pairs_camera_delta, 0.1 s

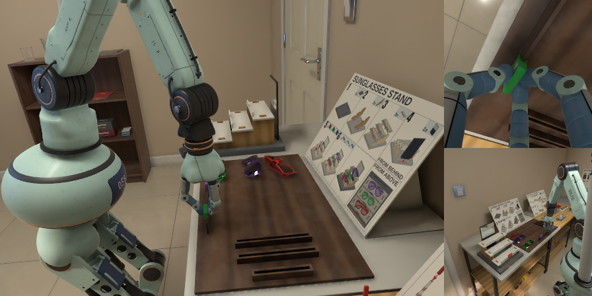R -34 141 736, 9 91 40, 100 -9 0, 3, tips 0 -13 146, 6 6 144, -5 6 144. Base. Camera 473, -9 -91 -40

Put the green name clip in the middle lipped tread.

position x=-1 y=-10 z=-4 grip=+29 thumb thumb_x=+0 thumb_y=+31 thumb_z=-21 index index_x=-29 index_y=-20 index_z=-29 middle middle_x=+28 middle_y=-20 middle_z=-28 | base forward=+0 left=+0 turn_left=+0.0
